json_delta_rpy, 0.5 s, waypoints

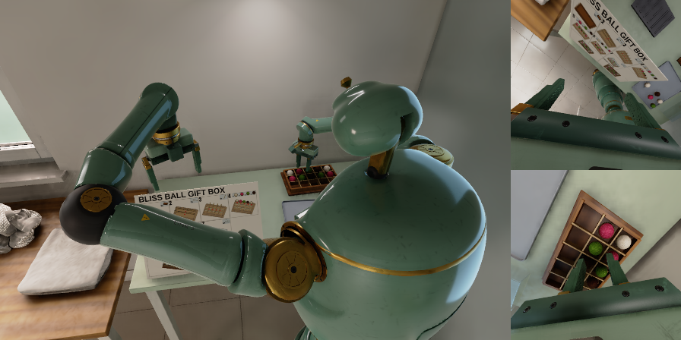R 566 -340 99, 1 1 -100, 95 31 1, 38. L 425 277 433, 0 0 -100, 0 -100 0, 110. Base. Camera -178 433 891, 66 -44 -61, -58 -81 -3

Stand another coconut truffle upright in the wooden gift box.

{"right": {"position": {"x": 0.1, "y": 0.1, "z": 22.5}, "rotation": {"roll": -0.4, "pitch": -0.1, "yaw": 0.4}}, "left": {"position": {"x": 0.3, "y": 0.3, "z": 0.4}, "rotation": {"roll": 0.1, "pitch": 0.2, "yaw": 0.0}}, "base": {"forward": -0.2, "left": -0.1, "turn_left": 0.0}}
